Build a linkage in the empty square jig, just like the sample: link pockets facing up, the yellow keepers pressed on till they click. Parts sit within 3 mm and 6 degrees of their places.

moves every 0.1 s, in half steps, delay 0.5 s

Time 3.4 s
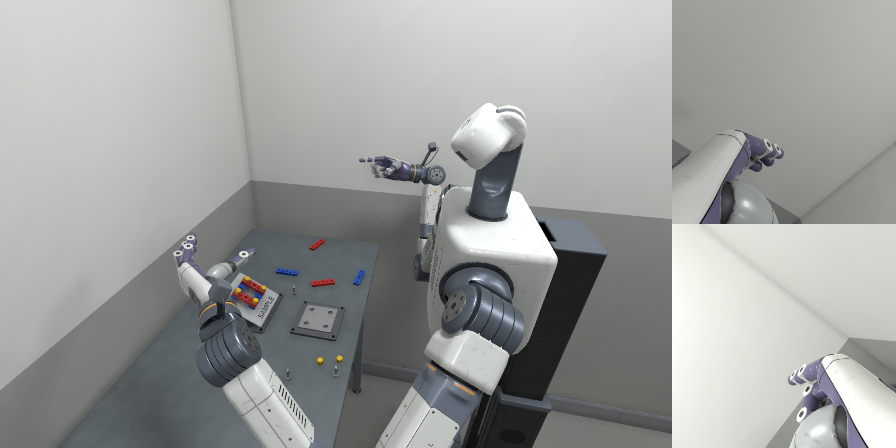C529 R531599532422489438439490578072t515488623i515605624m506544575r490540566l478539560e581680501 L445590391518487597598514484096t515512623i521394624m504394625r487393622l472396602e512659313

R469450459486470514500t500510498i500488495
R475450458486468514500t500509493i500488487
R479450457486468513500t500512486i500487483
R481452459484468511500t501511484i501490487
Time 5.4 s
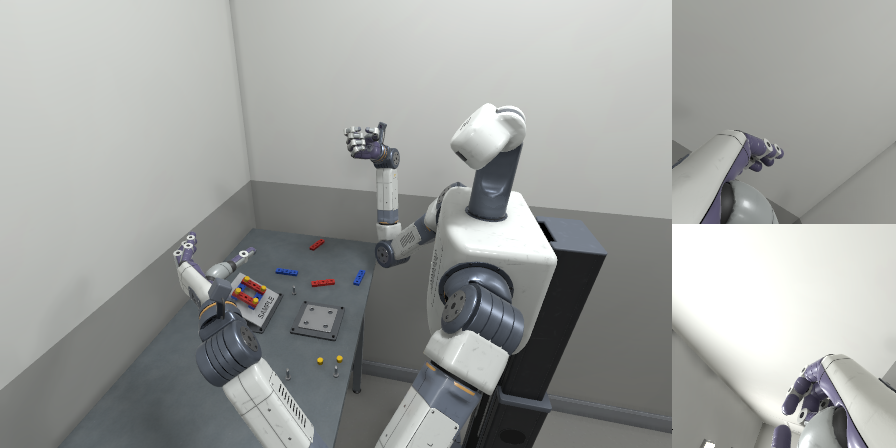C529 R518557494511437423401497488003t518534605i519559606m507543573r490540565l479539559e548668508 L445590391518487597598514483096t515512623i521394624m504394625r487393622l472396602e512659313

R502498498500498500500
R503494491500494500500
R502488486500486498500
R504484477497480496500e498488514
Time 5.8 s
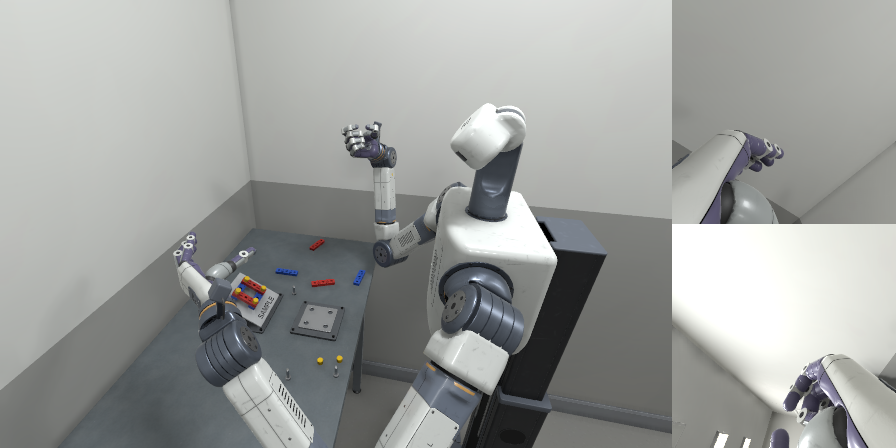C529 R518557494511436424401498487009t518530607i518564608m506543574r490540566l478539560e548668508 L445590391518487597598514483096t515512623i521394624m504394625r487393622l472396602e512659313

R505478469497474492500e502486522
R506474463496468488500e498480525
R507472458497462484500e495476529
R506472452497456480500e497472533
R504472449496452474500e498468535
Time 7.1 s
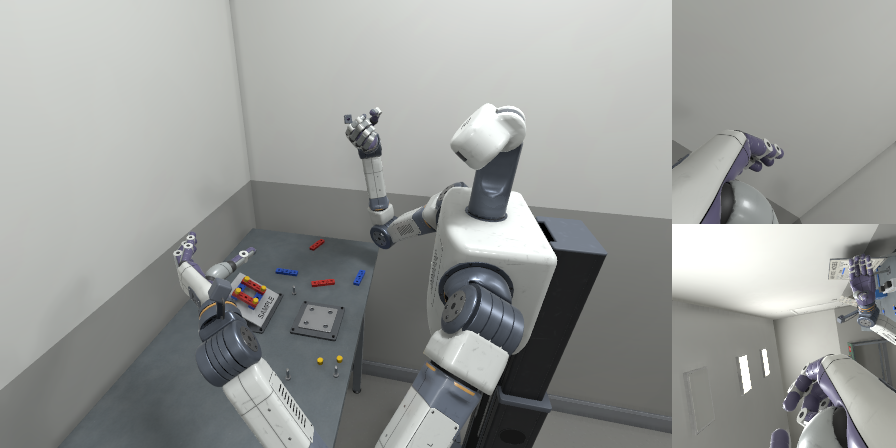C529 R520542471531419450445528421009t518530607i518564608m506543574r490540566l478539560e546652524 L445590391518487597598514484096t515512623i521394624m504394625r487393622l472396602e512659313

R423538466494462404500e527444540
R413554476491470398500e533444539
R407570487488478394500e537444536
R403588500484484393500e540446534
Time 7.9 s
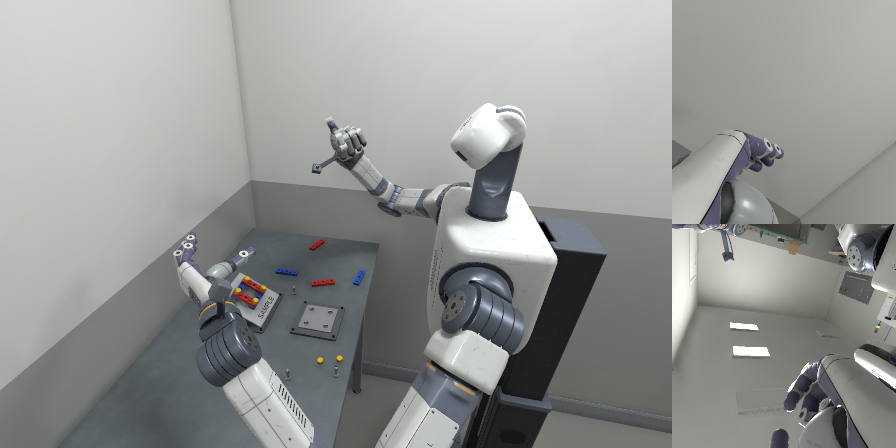C529 R489553455445427460545514412009t518530607i518564608m506543574r490540566l478539560e555630542 L445590391518487597598514483096t515512623i521394624m504394625r487393622l472396602e512659313

R432664544483526414500
R442678540491530422500
R453682534501532431500
R471678531506532438500
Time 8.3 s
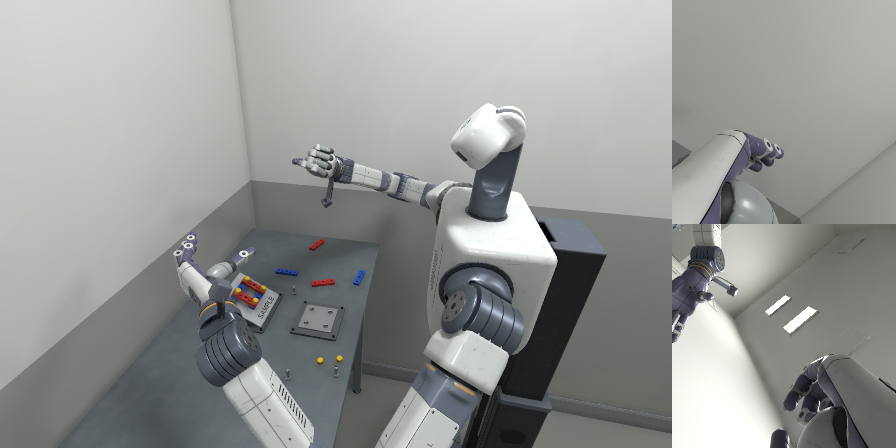C529 R469577459410472467541471414009t518530607i518564608m506543574r490540566l478539560e562621547 L445589391518487597598514484096t515512623i521394624m504394625r487393622l472396602e512659312

R489670532509530444500
R506656536510528450500
R516638536510526454500e489498498
R524622534511522460500e488490498
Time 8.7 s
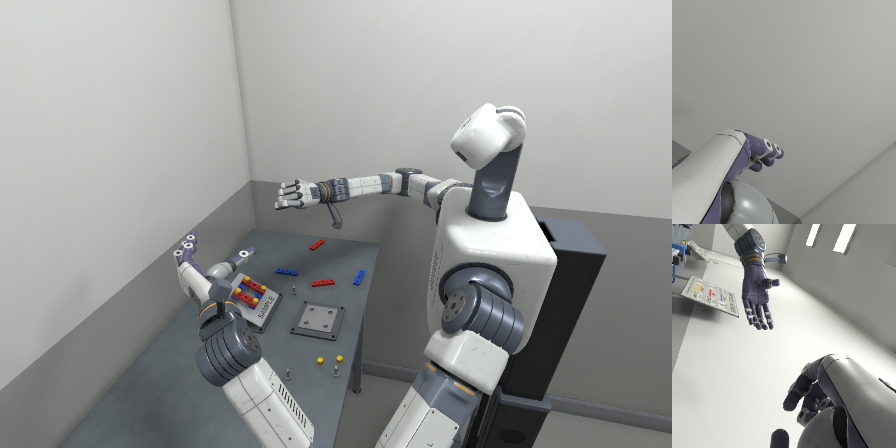C529 R455616468405529486497448414009t518530607i518564608m506543574r490540566l478539560e564619547 L446589391518487597598514484096t515512623i521394624m504394625r487393622l472396602e512659312

R525602530510518466500e489496498
R525586526509516472500e491500497
R522564523509514478500
R519544519507510483500
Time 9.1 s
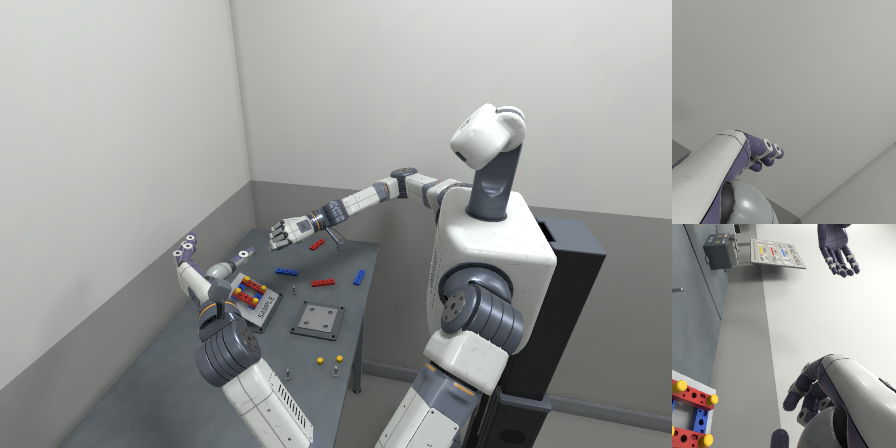C529 R454657478427567510456465417009t518530607i518564608m506543574r490540566l478539560e561620547 L445590391518487597598514483096t515512623i521394624m504394625r487393622l472396602e512659312

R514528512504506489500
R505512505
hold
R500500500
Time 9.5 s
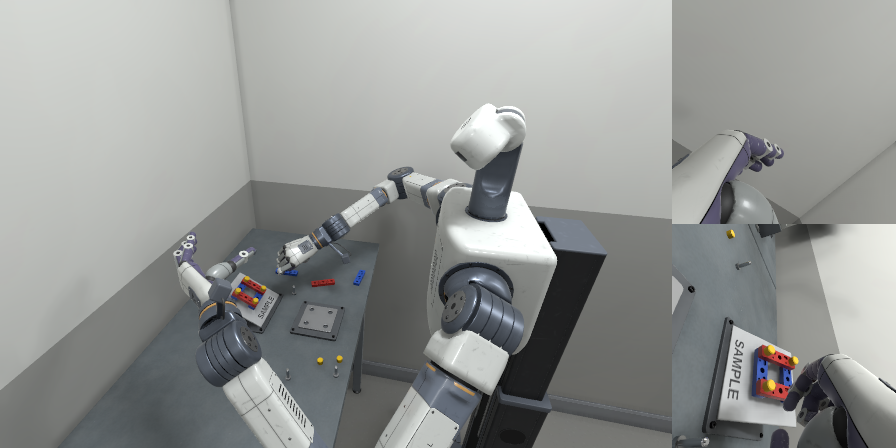C529 R460675484443579522442480421009t518530607i518564608m506543574r490540566l478539560e560620546 L445590391518487597598514484096t515512623i521394624m504394625r487393622l472396602e512659313

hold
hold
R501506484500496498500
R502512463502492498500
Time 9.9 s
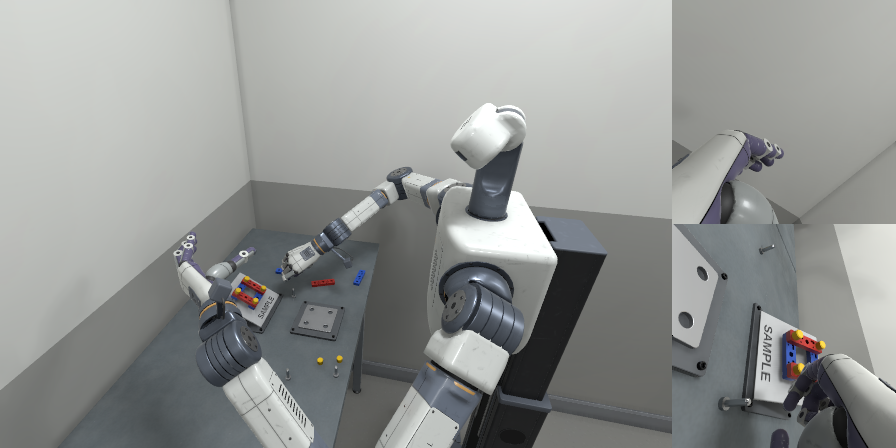C529 R462680486449582526438486423009t518530607i518564608m506543574r490540566l478539560e560620546 L445590391518487597598514483096t515512623i521394624m504394625r487393622l472396602e512659313

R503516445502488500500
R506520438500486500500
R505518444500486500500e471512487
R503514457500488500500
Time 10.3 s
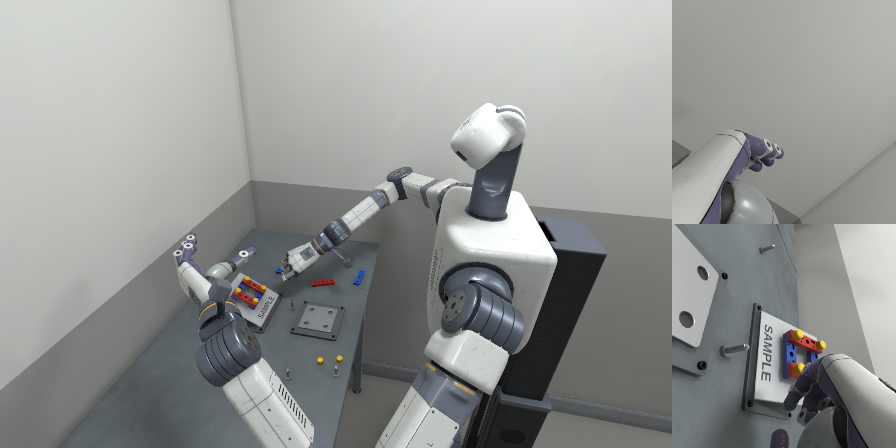C529 R462680485449582525438486423009t518530607i518564608m506543574r490540566l478539560e559620546 L446589391518487597598514483096t515512623i521394624m504394625r487393622l472396602e512659313

R502506475
hold
hold
hold
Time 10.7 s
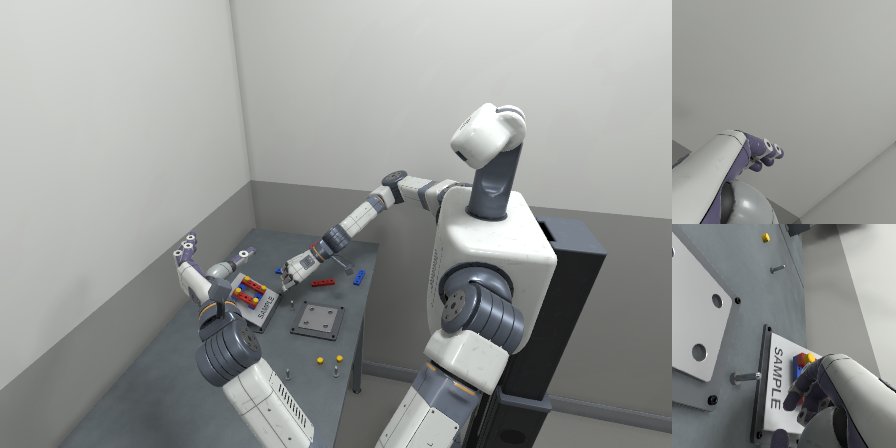C529 R463684474448582522445487418009t518530607i518564608m506543574r490540566l478539560e553624543 L445590391518487597598514483096t515512623i521394624m504394625r487393622l472396602e512659313

R500500488500496500500
R500500476500494500500
R499500482
hold
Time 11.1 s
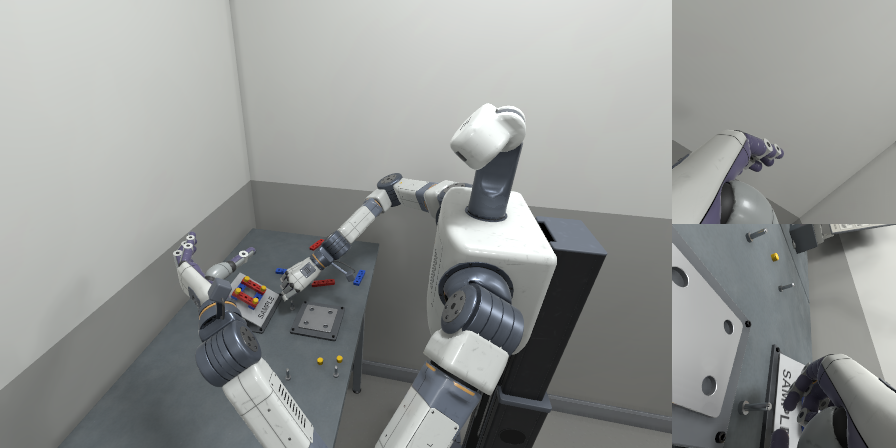C529 R464685470447582520448487416009t518530607i518564608m506543574r490540566l478539560e551625542 L445589391518487597598514483096t515512623i521394624m504394625r487393622l472396602e512659313

R500500500
hold
R500502500
R500514500
R502528500
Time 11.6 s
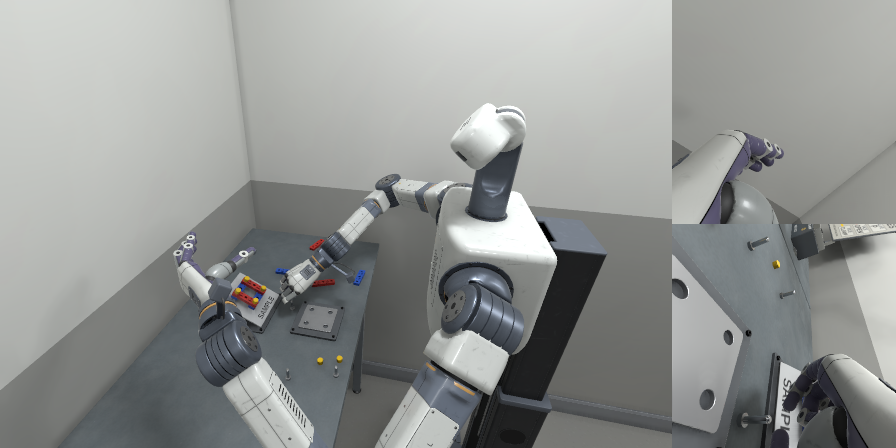C529 R463685466446582518451487414009t518530607i518564608m506543574r490540566l478539560e549625541 L445590391518487597598514484096t515512623i521394624m504394625r487393622l472396602e512659312

R502530500
R500526500
R500516500
hold
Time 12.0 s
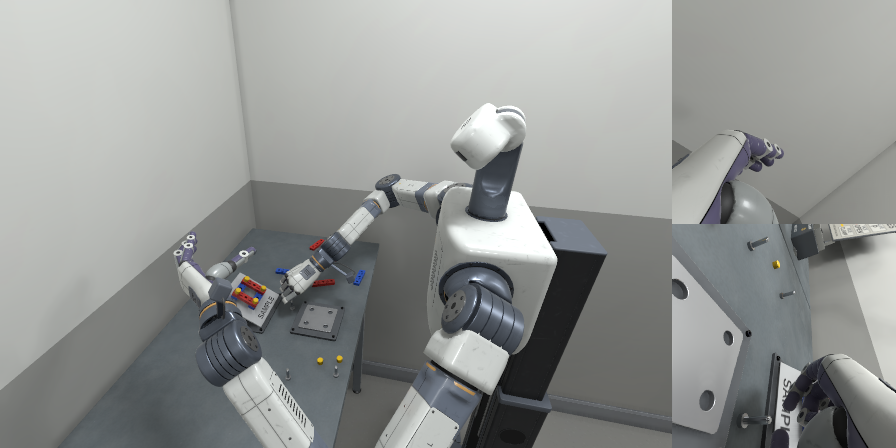C529 R463686466446582518450486414009t518530607i518564608m506543574r490540566l478539560e550626541 L445590391518487597598514483096t515512623i521394624m504394625r487393622l472396602e512659312

hold
hold
hold
Rt500505500i500495500
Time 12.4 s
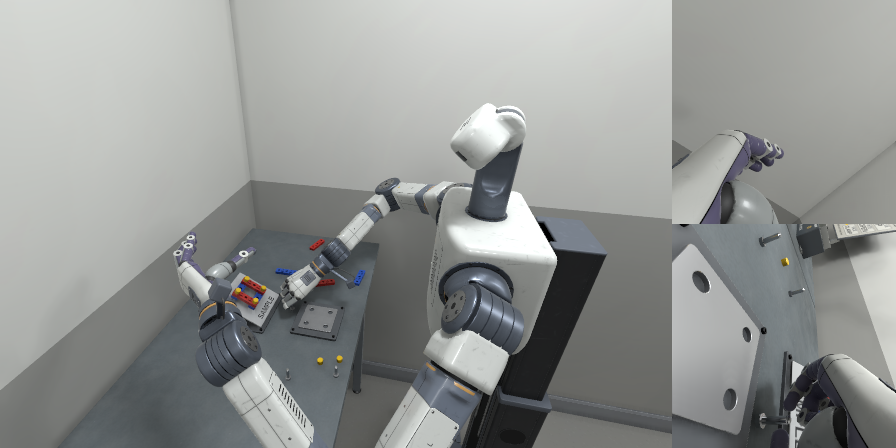C529 R464692466446582518450487414009t518530607i518564608m506543574r490540566l478539560e550629540 L445590391518487597598514483096t515512623i521394624m504394625r487393622l472396602e512659312

hold
Ri500495500
Rt500502500i501496500
hold
Rt500498500i500499500
Rt500500498i500497498m500500499r500500499l500500499
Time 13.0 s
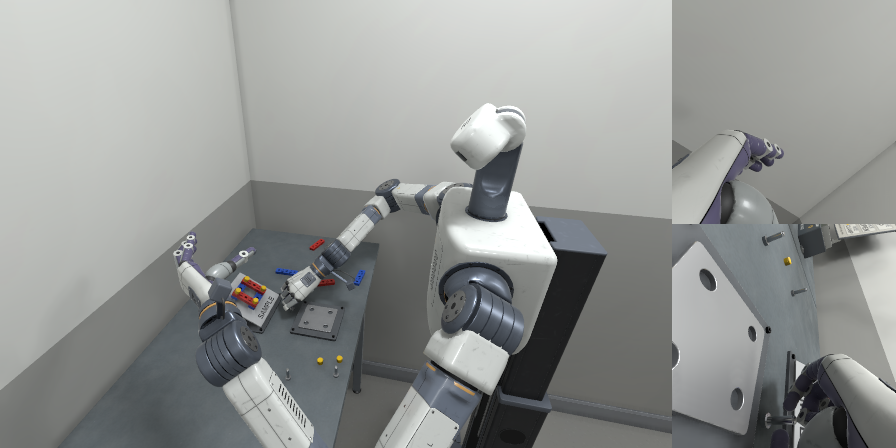C529 R464692466446582518450486414006t518532607i518562608m506543574r490540566l478539560e550629540 L445590391518487597598514483096t515512623i521394624m504394625r487393622l472396602e512659312

Rt500503500i500499500m500500501r500501500
Rt500501499i500498499m500500501
Rt500503499i500497499m500500498r500500498l501500498
R500490498i501495498m500500497r500500497l501501497
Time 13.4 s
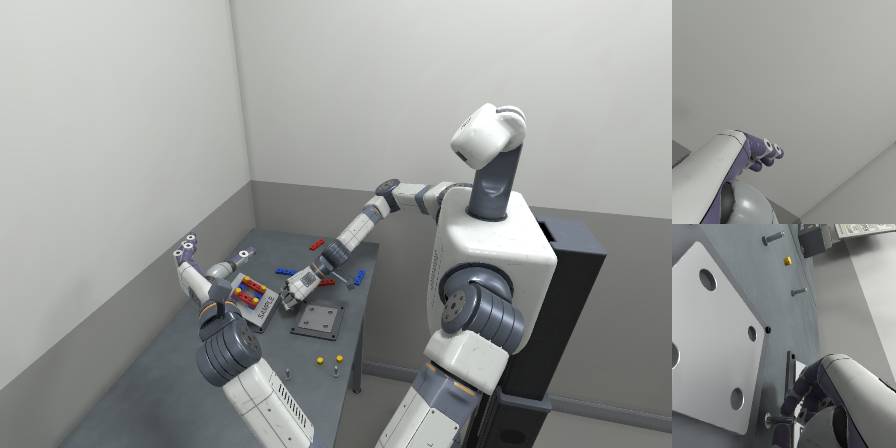C529 R464692466446582518450486414000t518535607i519557608m506543574r490540566l478539560e550629540 L445590391518487597598514483096t515512623i521394624m504394625r487393622l472396602e512659312

R500470498t501504498m500500497
R511462482500496502500m500500497r500500497l501501498
R531470456500490500500i500496498m500500497r500500497l500500498
R544482438500488500500m500500497l500500498
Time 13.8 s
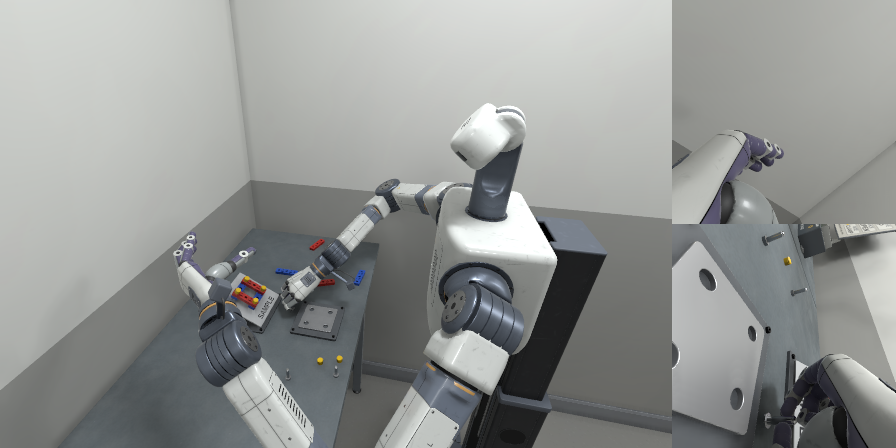C529 R464692466446582518450487414000t517536606i519556607m506543574r490541566l478539559e550629540 L445590391518487597598514483096t515512623i521394624m504394625r487393622l472396602e512659312

R547494431500488500500m500500497r500500497l500500498
R540508438500488500500i501497499m500500497l500501498e486520486
R528516459500492500500t500503499m500500497r500501497l500501498e488516488
R516516477500496500500m500501498
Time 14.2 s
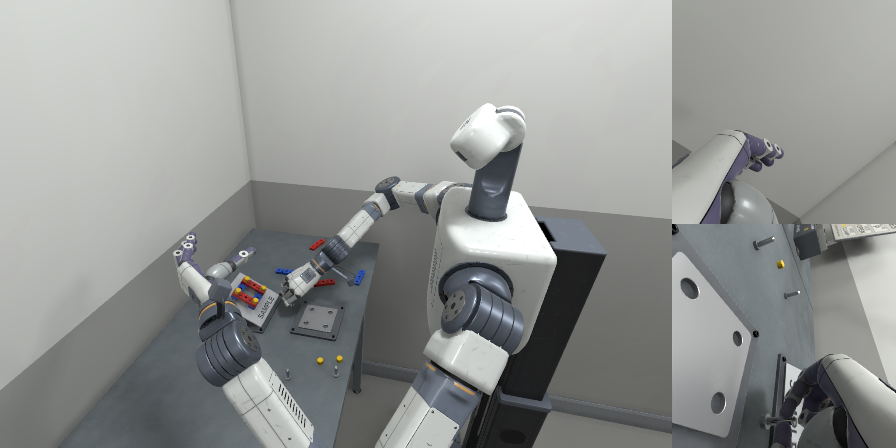C529 R465686463445582517452486413000t518536605i519555607m506543570r490540562l479540556e549627540 L445590391518487597598514483096t515512623i521394624m504394625r487393622l472396602e512659312

R509510490r500501499
Rt500502499m500501500r500501500
R500500500i500498499m500500501l500500501
Rm500500502r500500501
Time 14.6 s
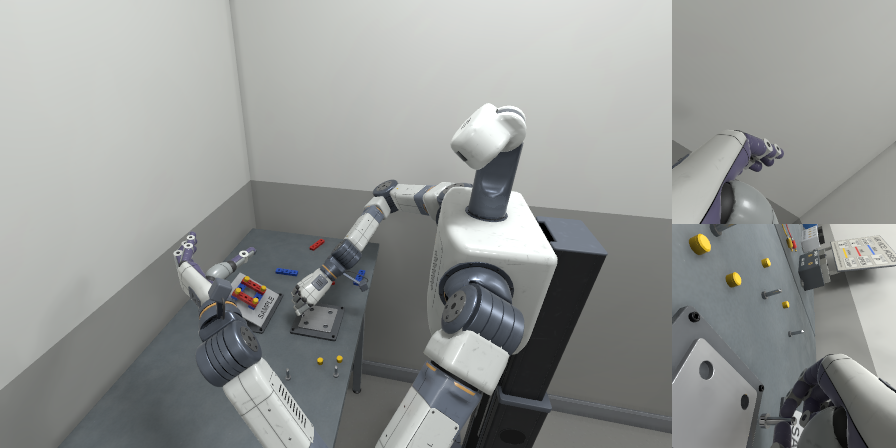C529 R475686449444582512460486409000t518536606i519554608m506543565r490541558l478541553e547631538 L445590391518487597598514483096t515512623i521394624m504394625r487393622l472396602e512659312

Rt500502500m500500502r500500502l501499502
R500502500m500500502
R500504500m500500502r500500502
R500506500t500502499i500499499l500500501
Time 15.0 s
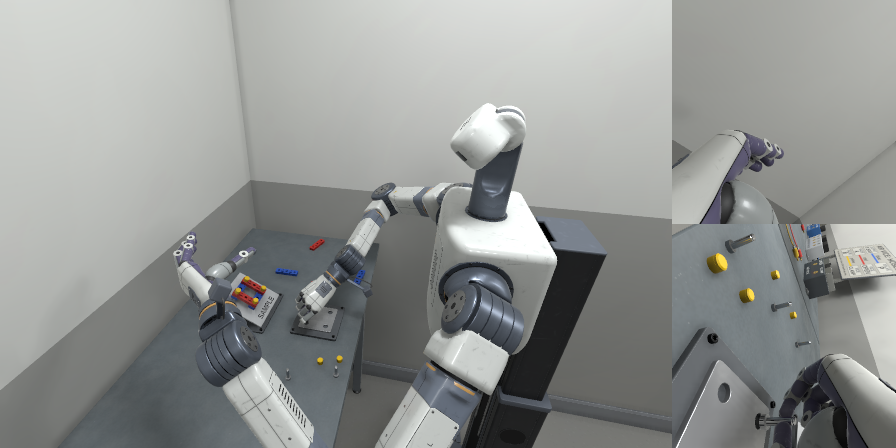C529 R476687448444582512461486409000t518536606i519554608m506544565r490542558l478541552e547632537 L445590391518487597598514483096t515512623i521394624m504394625r487393622l472396602e512659312

R500506500l500500501
R500506500t501501499m500500501r500499501l500500501
Rm500500502
Rt500502499i500497499m500500501
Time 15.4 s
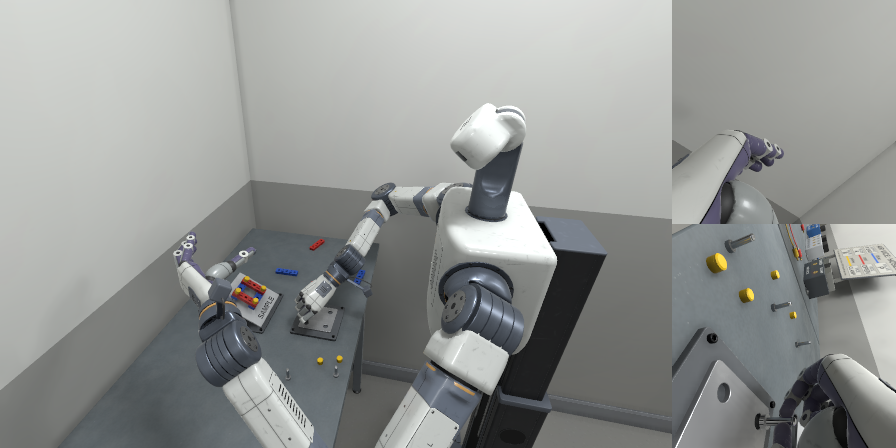C529 R476688448444582512461486409000t517535607i519554608m506544567r490542560l479540554e547632537 L445590391518487597598514483096t515512623i521394624m504394625r487393622l472396602e512659312

Rt500503499m500500499r499501499l500500499
Rt500504498m500500497r499501498
Ri501497498l500501498
R500502500t500502499i500498499m500500499l500500499
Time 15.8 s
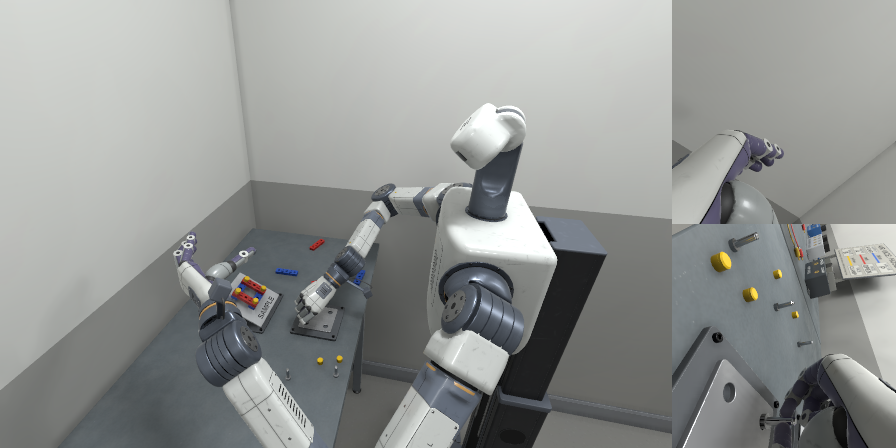C529 R476689448444582512461486409000t518535606i519555608m506544569r490541561l479540555e547633537 L445590391518487597598514483096t515512623i521394624m504394625r487393622l472396602e512659312

R500504500t500499500i499500500m500500502r501499501l500500501
Rt500497500i500502500
Rt500495501i499504500
R500488500500498500500t500493502i499509500m500500502r500500502l500500501
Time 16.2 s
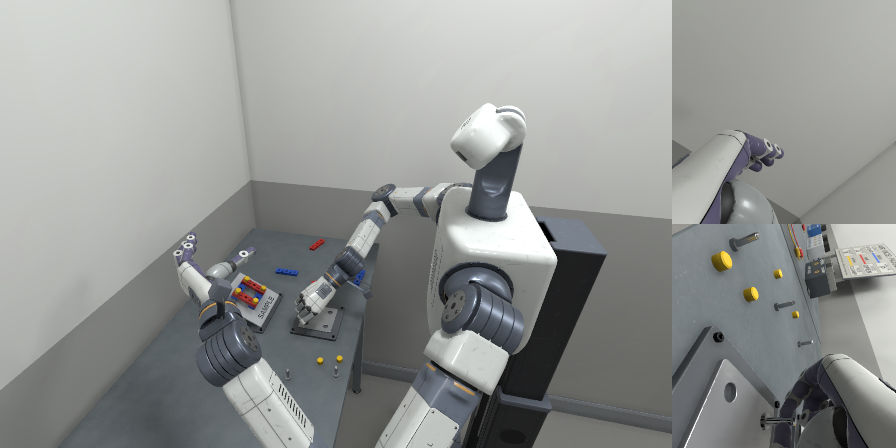C529 R476689448444582512461486409000t518536606i519555608m506544567r490542560l478540554e547633537 L445590391518487597598514483096t515512623i521394624m504394625r487393622l472396602e512659312

R500466498t500497500m500500502l500500502
R497454480500496500500m500500502r499500502
R491454449500492500500i500501500m500500502r500500502
R485466421500490500500m500500504r500500502l500500502
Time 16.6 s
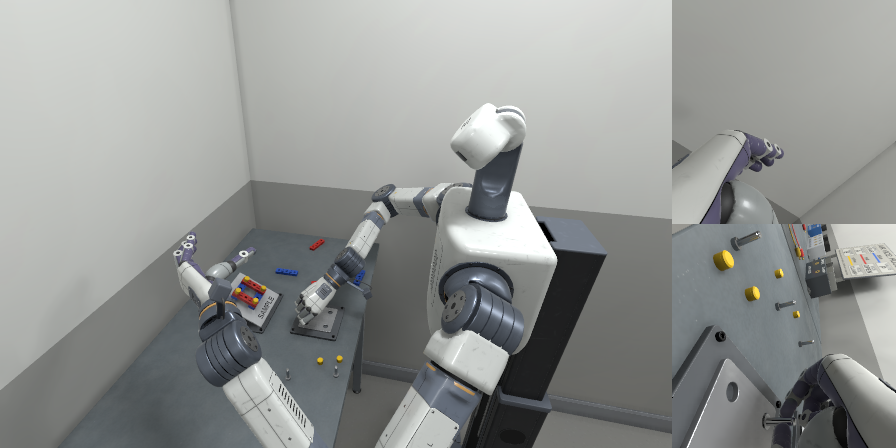C529 R476689448444582512461486409002t518533606i519557608m506544568r491541561l478540555e547633537 L445590391518487597598514483096t515512623i521394624m504394625r487393622l472396602e512659312

R482486406500488502500r500500502
R481498400500488502500r500500502e426514433
R483500397500488500500l501499502
R483502399500488502500l501499501
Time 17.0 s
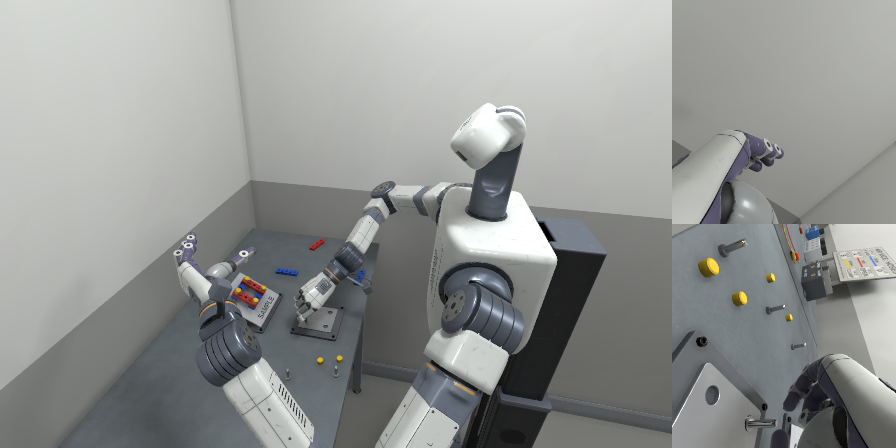C529 R475682445443582510464486408009t517530606i518564608m506544570r490541563l478540557e542630535 L446589392518487597598514483096t515512623i521394624m504394625r487393622l472396602e512659313

R484510403500488502500
R486518419500488500500
R490530441498490500500
R495528468
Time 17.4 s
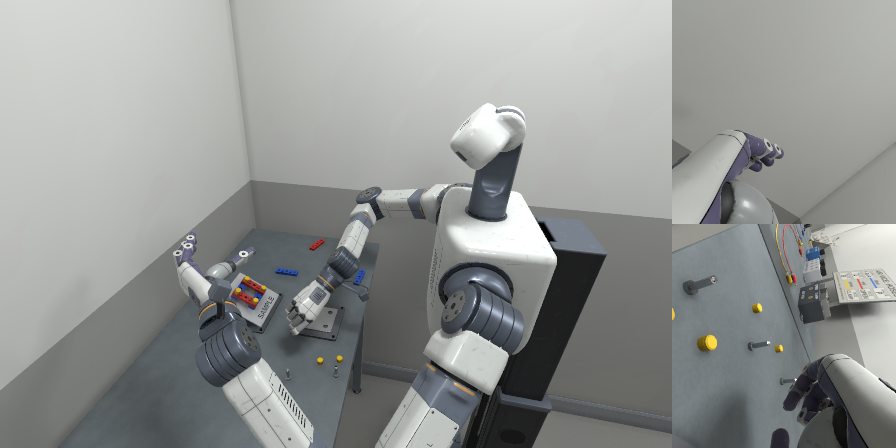C529 R471679421442582505473486405009t517530606i518564608m506544574r490541565l478540559e526632521 L445590391518487597598514483096t515512623i521394624m504394625r487393622l472396602e512659313

R500514488
hold
hold
hold
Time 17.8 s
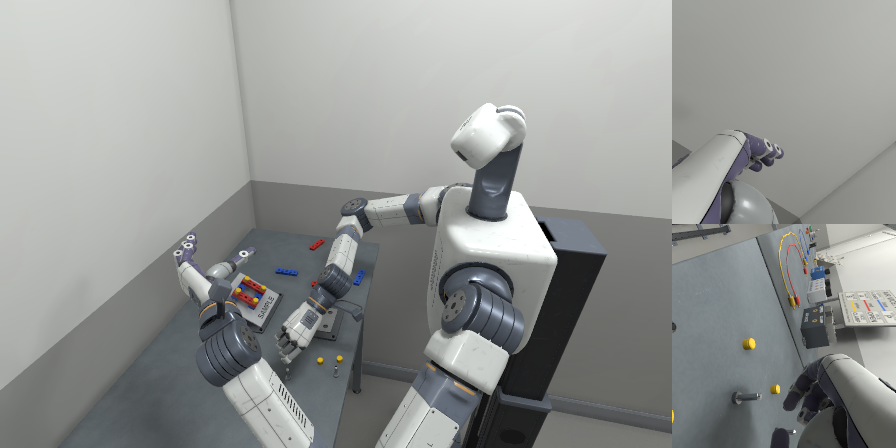C529 R468683404442581500481486403009t517530606i518564608m506544574r490541566l479539559e517637507 L445590391518487597598514483096t515512623i521394624m504394625r487393622l472396602e512659313

R500506498
R501514496
R501524496
R500530500
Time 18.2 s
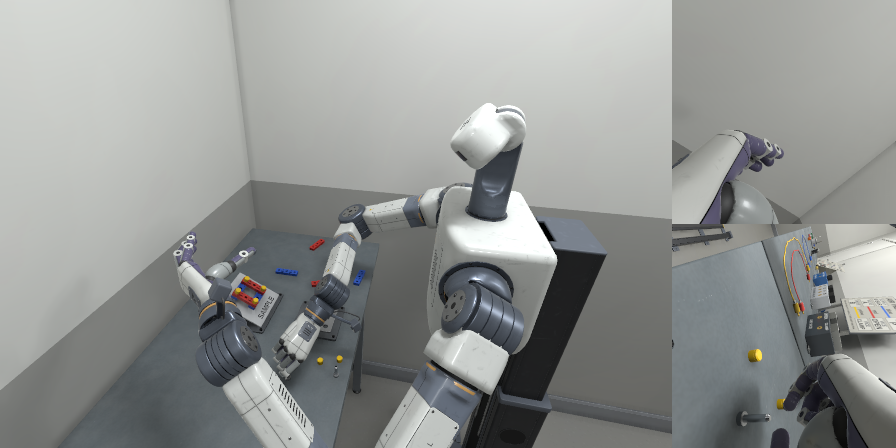C529 R468685402441581499481486403009t517530606i518564608m506544574r490541566l479539559e517638506 L445590391518487597598514483096t515512623i521394624m504394625r487393622l472396602e512659313

R500524500
R500514500
R500508500
hold
